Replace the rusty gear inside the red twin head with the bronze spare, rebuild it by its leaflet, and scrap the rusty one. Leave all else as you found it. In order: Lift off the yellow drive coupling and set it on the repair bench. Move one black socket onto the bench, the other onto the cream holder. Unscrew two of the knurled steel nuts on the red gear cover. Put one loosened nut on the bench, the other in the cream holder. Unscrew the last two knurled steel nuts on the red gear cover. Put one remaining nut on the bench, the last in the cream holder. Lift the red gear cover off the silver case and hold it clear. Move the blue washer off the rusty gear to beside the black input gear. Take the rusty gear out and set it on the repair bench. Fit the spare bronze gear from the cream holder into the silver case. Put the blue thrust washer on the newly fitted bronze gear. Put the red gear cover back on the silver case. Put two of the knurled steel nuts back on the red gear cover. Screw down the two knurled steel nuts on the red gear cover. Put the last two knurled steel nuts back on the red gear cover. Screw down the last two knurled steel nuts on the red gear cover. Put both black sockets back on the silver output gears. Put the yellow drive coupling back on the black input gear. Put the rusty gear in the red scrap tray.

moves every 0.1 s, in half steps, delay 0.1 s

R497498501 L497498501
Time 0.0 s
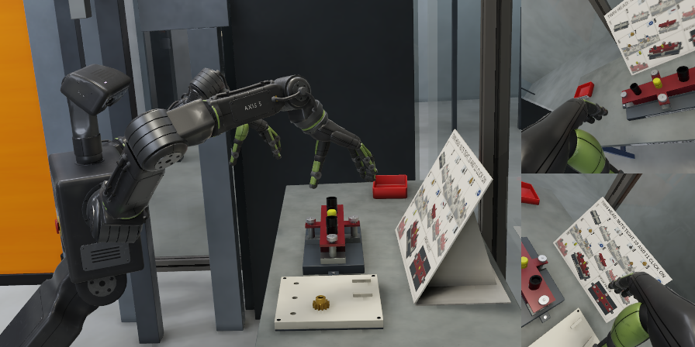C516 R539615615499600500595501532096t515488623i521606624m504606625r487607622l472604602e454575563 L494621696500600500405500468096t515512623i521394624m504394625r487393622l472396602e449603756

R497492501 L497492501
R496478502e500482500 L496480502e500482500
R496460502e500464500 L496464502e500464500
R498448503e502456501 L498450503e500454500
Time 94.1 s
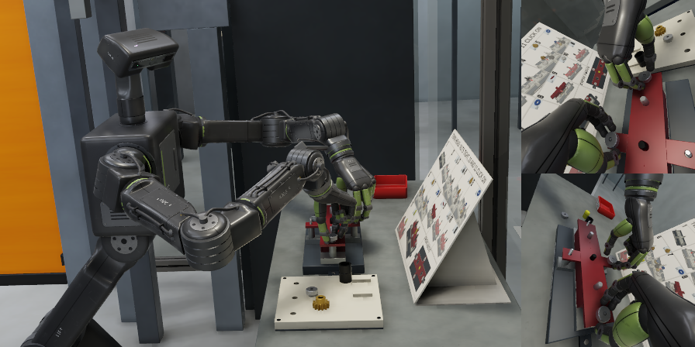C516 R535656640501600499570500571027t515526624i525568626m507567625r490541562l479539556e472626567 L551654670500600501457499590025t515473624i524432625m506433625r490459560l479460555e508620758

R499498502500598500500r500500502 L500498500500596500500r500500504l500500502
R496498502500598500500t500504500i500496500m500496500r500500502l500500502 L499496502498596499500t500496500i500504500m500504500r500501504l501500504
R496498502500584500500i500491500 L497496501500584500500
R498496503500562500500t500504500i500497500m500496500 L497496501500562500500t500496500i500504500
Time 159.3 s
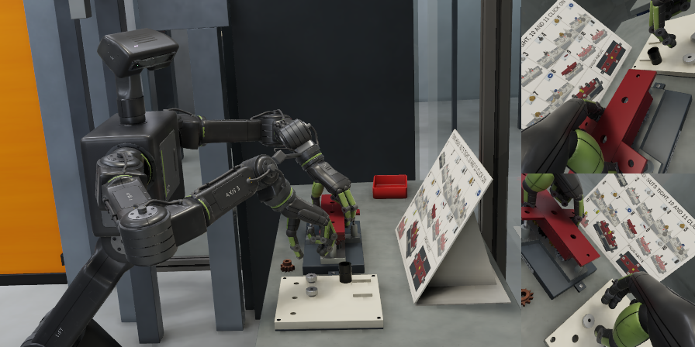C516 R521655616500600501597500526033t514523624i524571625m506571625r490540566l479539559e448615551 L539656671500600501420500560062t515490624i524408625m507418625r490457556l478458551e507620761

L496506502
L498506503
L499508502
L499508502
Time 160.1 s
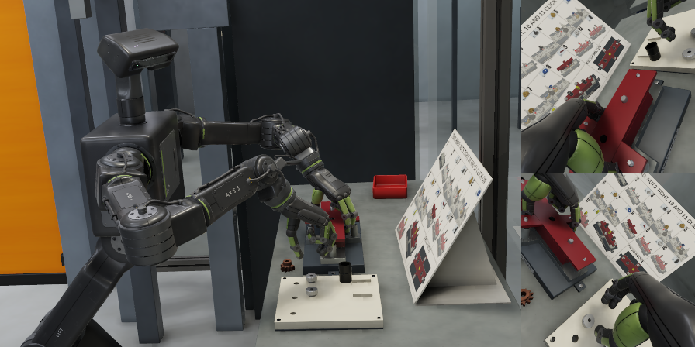C516 R521655616500600501597500525033t514523624i524571625m506571625r490540566l479539559e448615551 L538661671500600500419500559062t515491624i524408625m507418625r490457556l478458551e507622761

L497506501
L496506502
hold
hold
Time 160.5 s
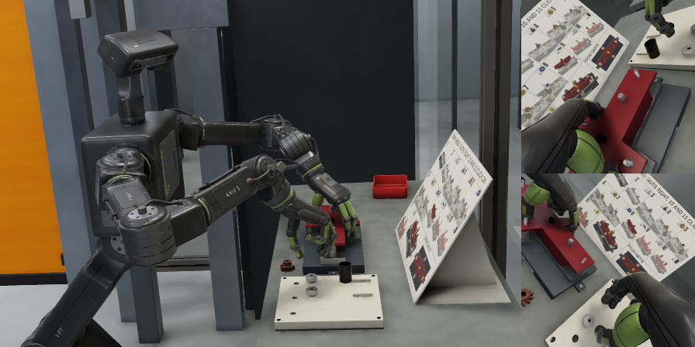C516 R521655616500600501597500525033t514523624i524571625m506571625r490540566l479539559e448615551 L538663671500600500419500559062t515490624i524408625m507418625r490457556l478458551e506623761

hold
L499500502t501475496i500514500m499511498
Lt500494500i500503500m500503500
Lt500501500i500498500m500498500
Lt500503500i500496500m500496500
Lt500507500i500493500m499493500r500500501l500500501
L498498503t500510500i501491500m499490500r500502504l500502504
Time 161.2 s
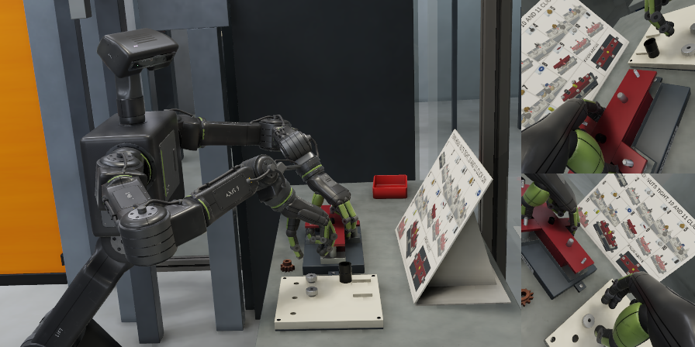C516 R521655616500600501597500525033t514523624i524571625m506571625r490540566l479539559e448615551 L538663671500600500420500559072t514495624i523404625m507413625r490457556l478458551e506623761

Lt501509500i500496500m499491500r500503505l500501503
Lt501502500i500503500m500497500r500502506l501502505
Lt500498500i500506500l500500503
Lt500496500i500506500l500500503
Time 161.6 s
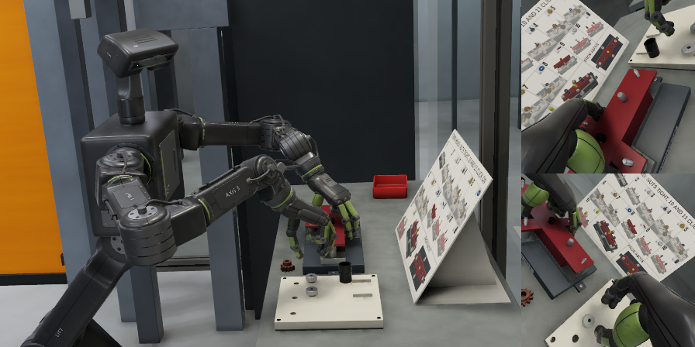C516 R521655616500600501597500526033t514523624i524571625m506571625r490540566l479539559e448615551 L538663671500600500419500559083t515502624i523402626m506406625r490460562l478460556e506623761

Li500505500r500500502l500500502
Li500503500r500500502
L499492502r500500502l501500501
L499474502r500500502l501500501
L498450503500498500500
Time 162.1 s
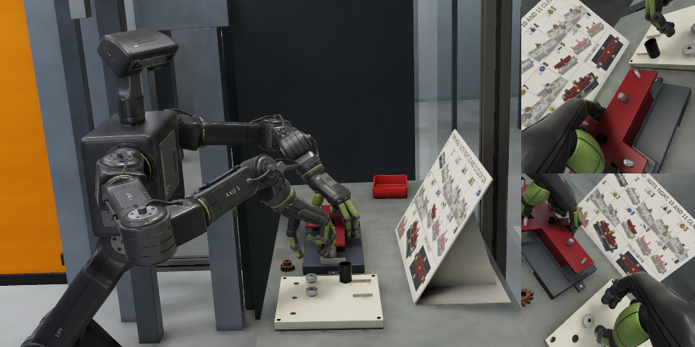C516 R521655616500600501597500526033t514523624i524571625m506571625r490540566l479539559e448615551 L539662671500600500419500559077t515499624i523407625m506407625r490460565l479460558e506623761

L498426503501496498500l500501501
L499412516501494498500m499502500
L494424546500492500500
R498498503 L493448577500492500500t500491500i500508500m500509500e478468560
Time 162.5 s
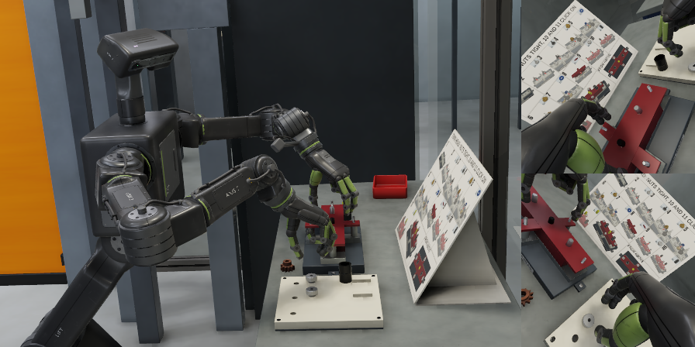C516 R521655615500600501597500525033t514523624i524571625m506571625r490540566l479539559e448615551 L538646673501600501418500557077t515499624i524407625m506407625r490460566l479461559e508616761

L491474597500494500500t500487500i500512500m500512500
L490492606499494502500t500487500i500511500m500512500
L489500608499494502500t500489500i500511500m500512500
L490498606500494500500t500490500i500511500m500511500
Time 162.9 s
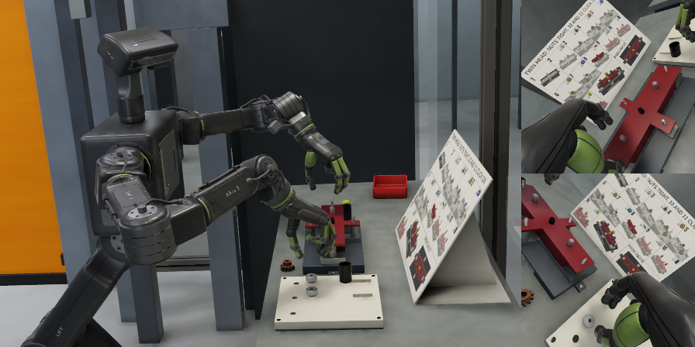C516 R521655616500600500597500526033t514523624i524571625m506571625r490540566l479539559e448614551 L537642697501600500414501552049t515485624i524421626m506421625r490460566l479461560e497613782

L489498605502494501500t500496500i500503500m500502500
L489498605502494501500t500502500i500502500m500501500
L490498606t499500500i500501500m500501500
L491502604500494500500t501487497i499509498m500508498r500500498l500499499
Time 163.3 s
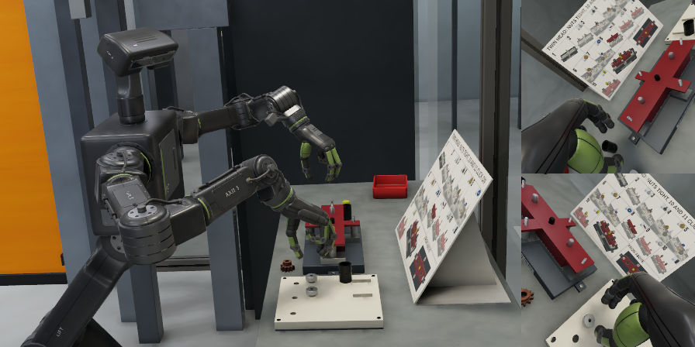C516 R521655616500600501597500525033t514523624i524571625m506571625r490540566l479539559e447614551 L535641717501600500412500548041t515482624i524426626m506425625r490460566l479461560e485613795

L491512602500494500500t500495500i500503500m500503500r499500500l501500500
L490530592501494503500t501489498i500506499m500505499r500500499l500500499
L492552564502494501500t499504501i501498501m500498501
L494566534500496500500r500500501l500500501
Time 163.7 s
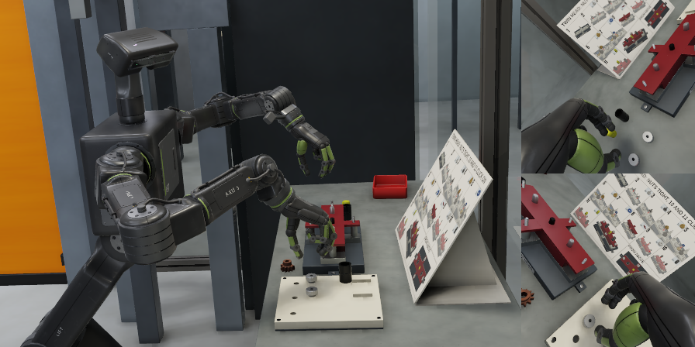C516 R521655616500600500597500525033t514523624i524571625m506571625r490540566l479539559e448614551 L533646738500600500410500544025t516472623i523432625m506431624r490460565l479461559e466613807

L497558512
L498538503
L498516499
hold
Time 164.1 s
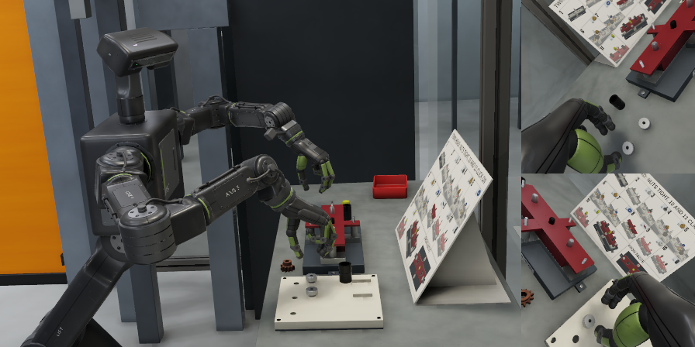C516 R521655616500600500597500525033t514523624i524571625m506571625r490540566l479539559e448614551 L533658741500600500410500543032t515477624i524430626m506429625r490460566l479461560e461615809

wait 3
L498498499
L499498497
hold
hold
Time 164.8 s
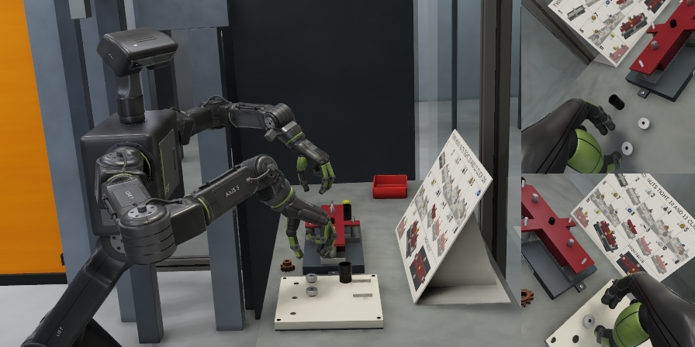C516 R521655616500600500597500525033t514523624i524571625m506571625r490540566l479539559e448614551 L533658741500600500410500543033t515477624i524430626m506429625r490460566l479461560e461615809

R497518501 L494516501500498500500
R497538501 L493538503
R497550498 L493550503
R497550498 L493550503
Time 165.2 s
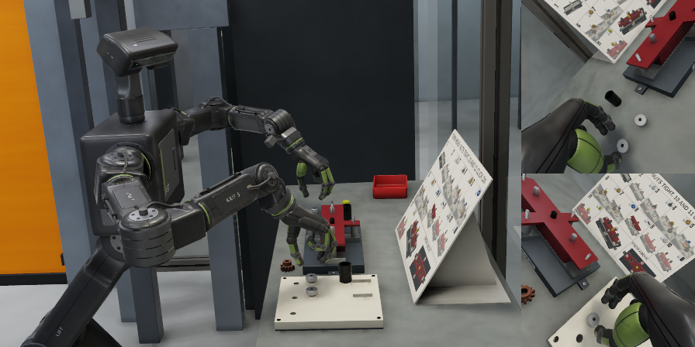C516 R521660616500600500597500526033t514523624i524571625m506571625r490540566l479539559e447616551 L533664741500600500409500542033t515477624i524430626m506429625r490460566l479461560e460616810

R497540498 L494538501
R497524501498500499500 L497522501
R497510501 L497510501
R497502501
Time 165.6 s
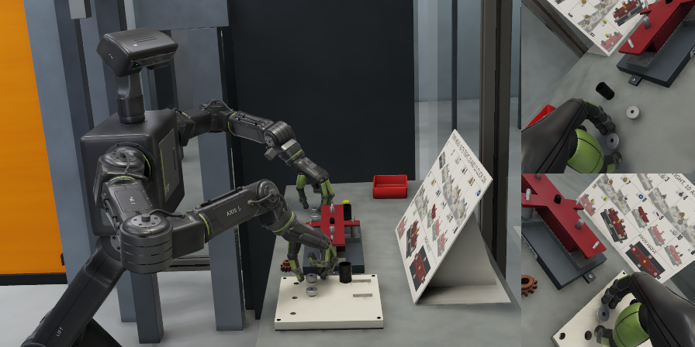C516 R521668616500600500597500526033t514523624i524571625m506571625r490540566l479539559e447619552 L532671742500600500409500542033t515477624i524430626m506429625r490460566l479461560e460618810

hold
Rt501505500i500494500m500494500 Lt500495500i500507500m500506500
Rt501511500i500489500m500489500 Lt501498500i500502500m500501500
Rt501508501i500492500m500492500 Lt501492499i499504499m500503499r500500498l500500498
Rt500504499i500498499m500498499 Lt500497500i500506499m500505500r500500499l500500499
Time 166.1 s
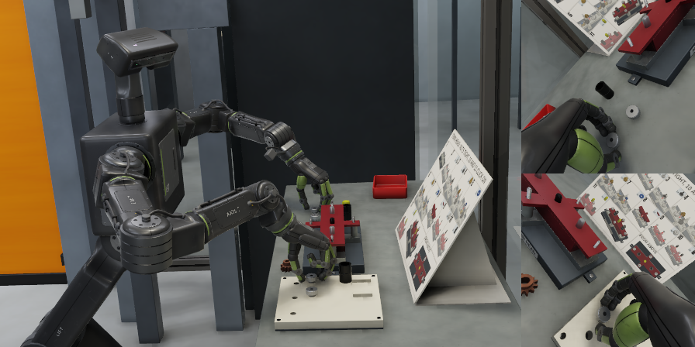C516 R521668616500600500597500526023t515527624i524565626m506565625r490540566l479539559e447619552 L532671742500600500409500542026t515474624i524434626m506432625r490460566l479461560e460618810

Rt501509497i499496498m500498498r500500497l500500498 Li500505500m500504500
Rt502516494i499493497m500495497 Lt500501501i500501501m500504501r500500501
Rr500500497l501500497 Lt500502500i500497500m500505500
Ri498490497m500493497r500500497l501501497 Lt500499500i500502500m500501500
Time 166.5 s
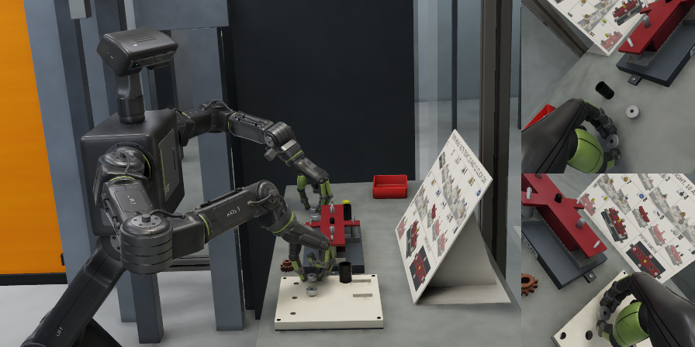C516 R521668616500600500597500526017t515531623i524564625m506563624r490540564l479539558e447619552 L532671742500600500409500542021t515472624i524436626m506436625r490460565l478461559e460618810

Rt501510497i498491498m500494498 Lt501491498i499507498m500503498r500499499l501500499
Rt501509498m500495498r500500497l500500498 Lt501485496i499509497m500504497r500500497l501500497
Ri499492498r500500497l500500498 Lt500492498i499504499m500503499
Rt501511497i499493498m500496499l500500498 Lt501491498i499505499m500503499r500500497
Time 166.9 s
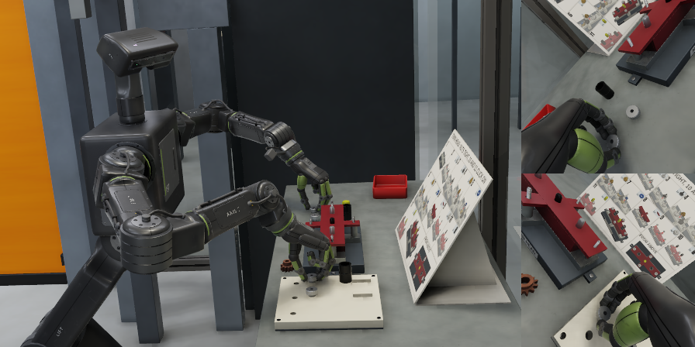C516 R521668616500600500597500526017t515531623i524564625m506562624r491540561l479540555e447619552 L532671742500600500409500542017t515471624i524438625m506438624r490460565l479461558e460618810

Lt501489497i499506498m499504498r500500497l501499498
Rr499501498l500501498 Lt501488497i499507498m499505498l501499498
Lt501487497i499508498m500506498r500500497l500499498
Lt501486496i499508498m500506498l500500498
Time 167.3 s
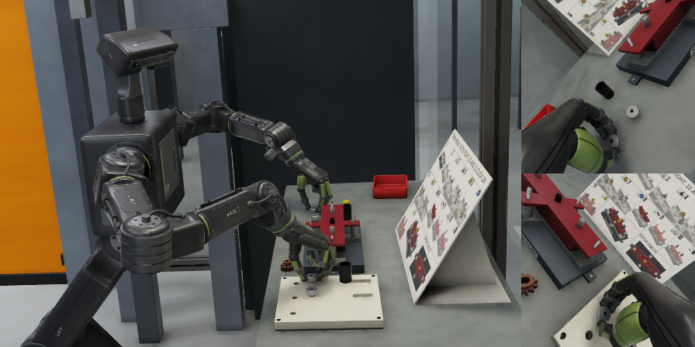C516 R521668616500600500597500526017t515531624i524563625m506562625r490540558l479540553e447619552 L532671742500600500409500542017t515470624i524438625m506438624r490460561l479460555e460618810

Rr500502499l500501499 Lr500499497l500500498
Lt501486496m500507498l500499498
Li498509497r500499498
R498498499 Lt501485495m500507497r500499498l500499499
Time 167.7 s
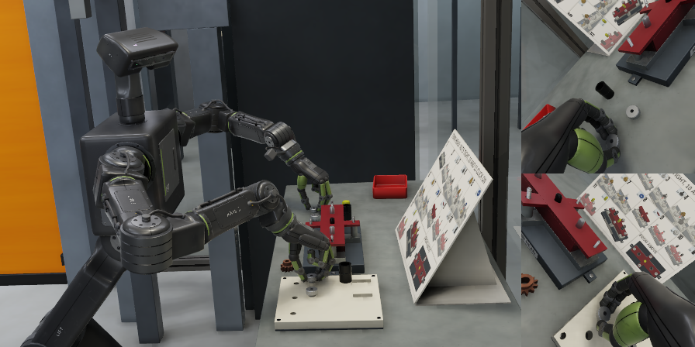C516 R521668616500600500597500526017t515531624i524563625m506562625r490542556l478541551e447619552 L532671742500600500409500542016t515470624i524438625m506438625r490459558l479460552e460618810

R499498497 Ll500499499
Lt502484495r499499499
Lr499498499
Lt502483495i498510497m499507497
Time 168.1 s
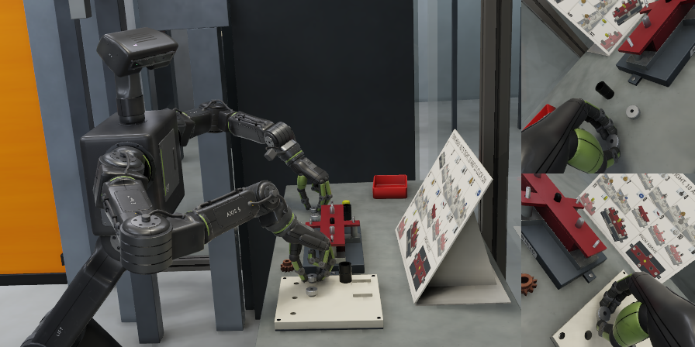C516 R521668615500600500597500526017t515531624i524563625m506562625r490542556l478541551e447619552 L532671742500600500409500542016t515470624i524438625m507439625r490458556l478458551e460618810

hold
R496494499500498500500 L498488499t501482495
R496484499500496500500 L498468499500502500500m500508497
R498472499500494500500 L499442502500506500500t501482494i498511496
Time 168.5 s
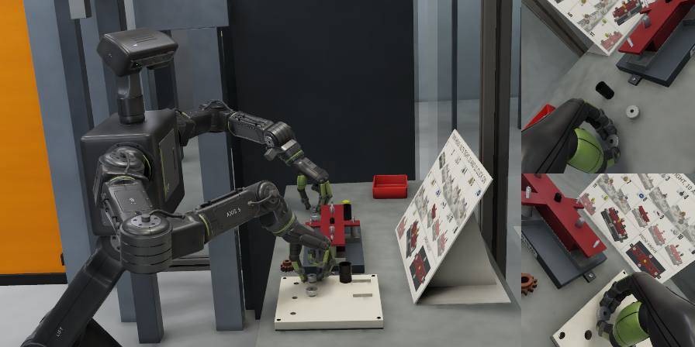C516 R521668615500600500596500526017t515531624i524563625m506562625r490542556l478541551e446618551 L532670741500600500410500543016t515470624i524438626m506439625r490457556l478458551e460617810

R498464499500494500500 L499418502500510500500
R498456499500492500500 L500406493500512500500e514478497
R497450501500488500500e499480497 L505404477500514500500
R499444502500486500500e504478501 L512424453500516500500
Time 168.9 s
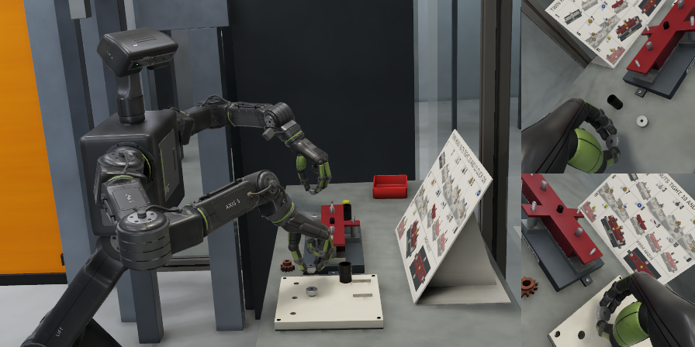C516 R521660615500600500595500532017t515531624i524563625m506562625r490542556l478541551e446616551 L532652740500600500413500550016t515470624i523439625m506439625r490457556l478458551e462613809

R502438504500484500500 L520458422500516500500
R509446515502484501500 L527484403500514500500
R518458531500482500500 L528494399500512500500
R522472543500482500500 L526498398501512498500
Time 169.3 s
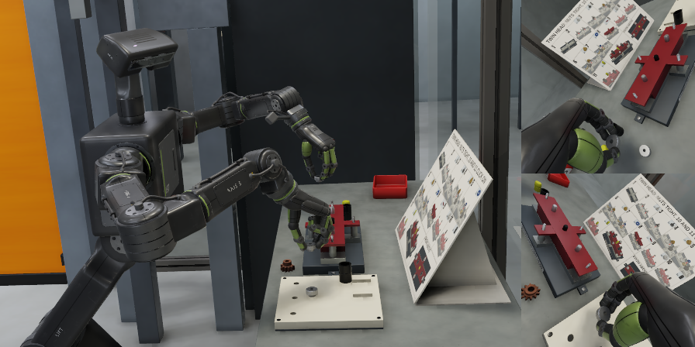C516 R522649617500600500591500542017t515531624i524563625m506562625r490542556l478541551e448613552 L537644726500600500419500558016t515470624i523439625m506439625r490457556l478458551e476613802

R525486550500484500500 L525498399499512497500
R528494552500486500500 L525496399498512499500
R527498554501486498500 L525498399500514500500
R527498551501486498500t503512497r500501499 L527498400501514498500
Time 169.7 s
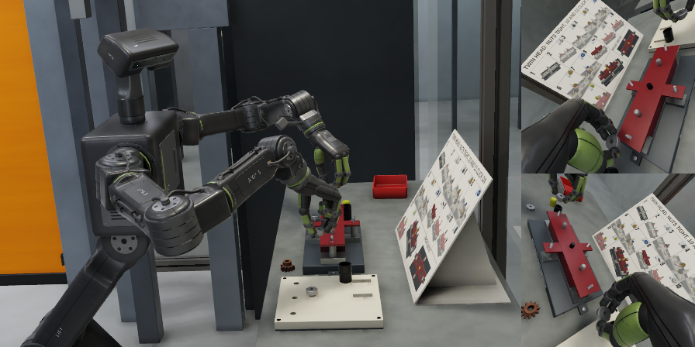C516 R528646627499600500585501553017t515531624i524563625m506562625r490542556l478541551e460613557 L543644703500600500425500566016t515470624i523439625m506439625r490457556l478458551e493615786

R524500547500488500500 L525498399498512499500e551492419
R520502539500490500500e536498526 L525498404498512499500e543490420
R514508530500490500500 L523500410499512497500e535498420
R508510520501492498500t501512496i499492497 L517506430499510497500
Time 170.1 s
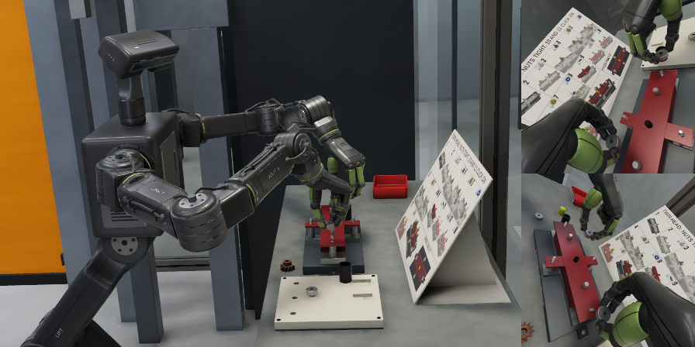C516 R534647637499600500579501561017t516531624i524564625m506562625r490543556l478541551e470614563 L549644681499600501432499573016t515470624i523439625m506439625r490457556l478458551e505614768

R502518511 L509520458498506499500
R499510504501498498500 L504518483
Ri498492498
L498500503
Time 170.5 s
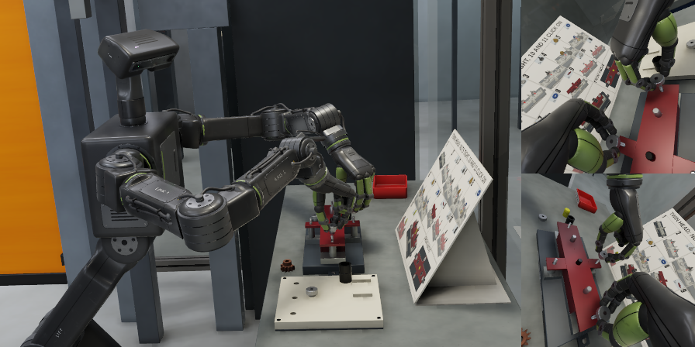C516 R535650640499600500577500564017t516531624i524564625m506562625r490543556l478541551e471615565 L552648670500600500435500576016t515470624i523439625m506439625r490457556l478458551e508616758

hold
hold
hold
Rt501511497i499492498
L498498503
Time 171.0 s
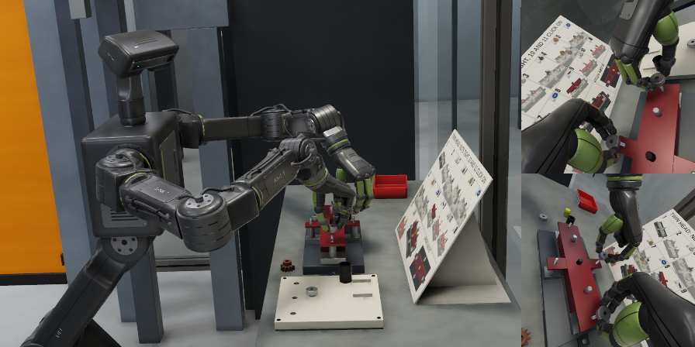C516 R535650640500600501577500564017t516531623i524564625m506562625r490543556l478541551e471615565 L552648670500600500435500576016t515470624i523439625m506439625r490457556l478458551e508616758

hold
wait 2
R498498503 L497500501
R498502503498498499500 L496502499
R498504503498492499500 L496502499500494500500
